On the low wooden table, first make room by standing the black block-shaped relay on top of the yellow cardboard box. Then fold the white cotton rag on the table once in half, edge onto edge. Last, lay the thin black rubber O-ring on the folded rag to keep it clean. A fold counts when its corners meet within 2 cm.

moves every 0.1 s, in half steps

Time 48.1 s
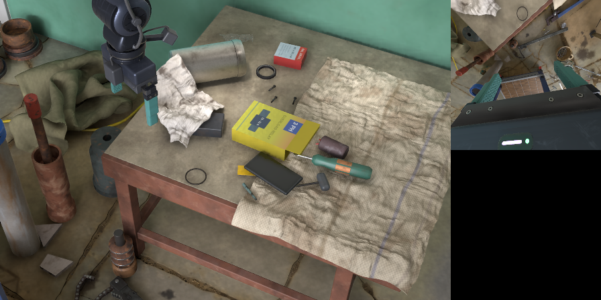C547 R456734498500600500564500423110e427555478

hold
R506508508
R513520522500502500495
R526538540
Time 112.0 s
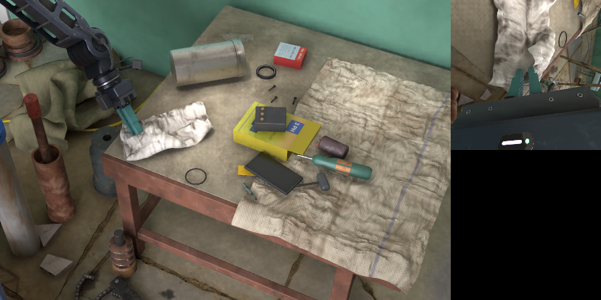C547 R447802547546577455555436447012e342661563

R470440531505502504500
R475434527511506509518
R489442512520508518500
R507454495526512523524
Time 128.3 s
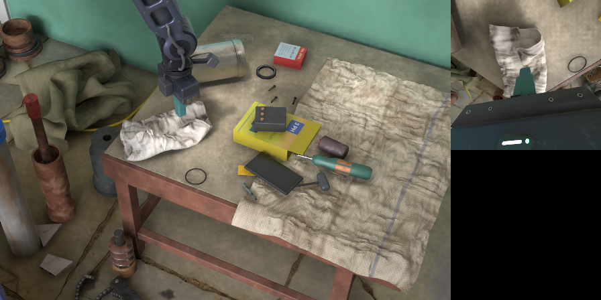C547 R474792552500600500555500416000e424620531

hold
R504498502494508499506
R507496503489516498509
R512492506482524495500
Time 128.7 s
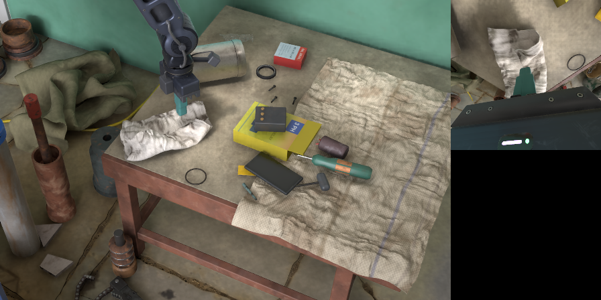C547 R475792552501600496550496413005e421621534

R515490504479530495511
R516490508477534494500
R516490506475534493505
R515490507475534493500
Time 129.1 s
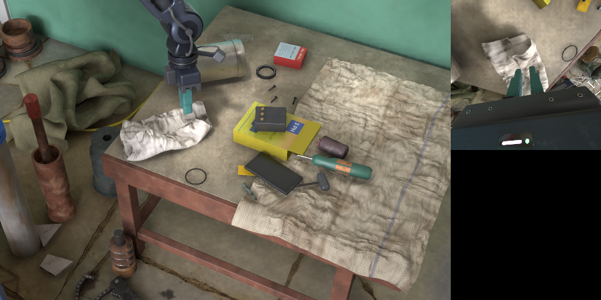C547 R478790553502598481530482406016e407629545

R516488506475534493503
R517490507477534494500e454566528
R515492507477532494504
R515494507476532497500
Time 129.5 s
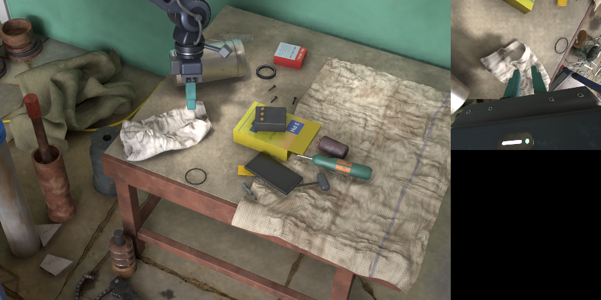C547 R481788555499594466509467406023e398641551

R515494507474534498500
R516498506476534500500
R515500507476534500503
R515504504477532502500
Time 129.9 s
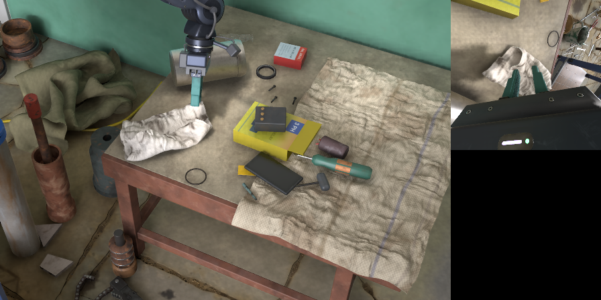C547 R483788556490588453489452413026e399653551

R513504505476532504500
R515508504477534506500
R515510504476534507500
R515512504476532507500
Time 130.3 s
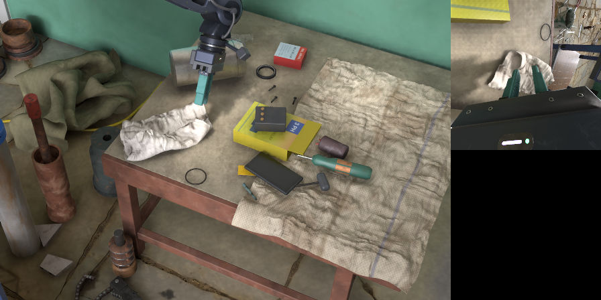C547 R486789557476579444474439425026e408668544

R513512505477532509503
R512510506480530507500
R511510505483526507500
R508508504486518505500
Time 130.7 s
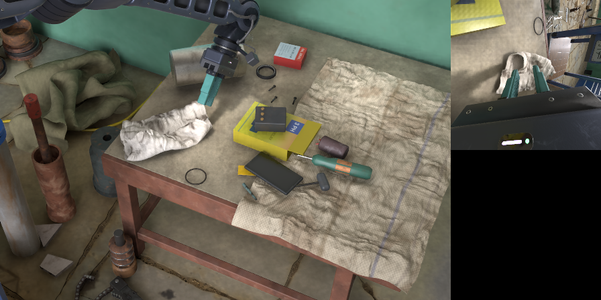C547 R488791558463570439464429440029e422686529

R504506499491512504500
R502502499497508502500
hold
hold
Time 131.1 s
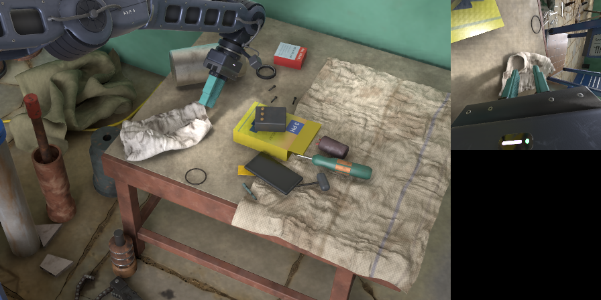C547 R489791558459568439462427443029e429698517

hold
hold
R494508492
R490516485500500500497
R485520482
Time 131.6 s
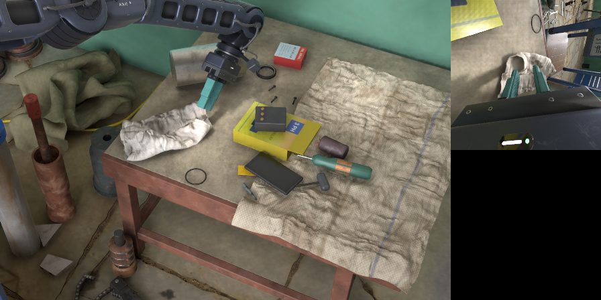C547 R487793556459568440463427443029e427695521

R485524479
R485524479
R485524479
R489520481
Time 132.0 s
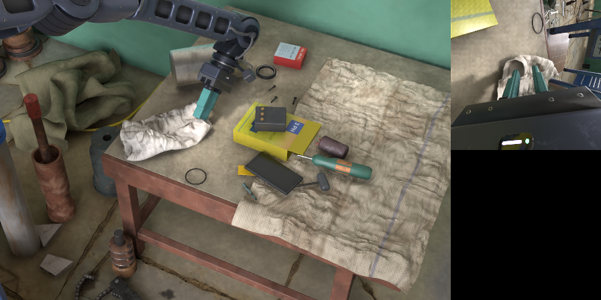C547 R485798552459568440462427443026e423691526

R489518484
R493512490
hold
hold
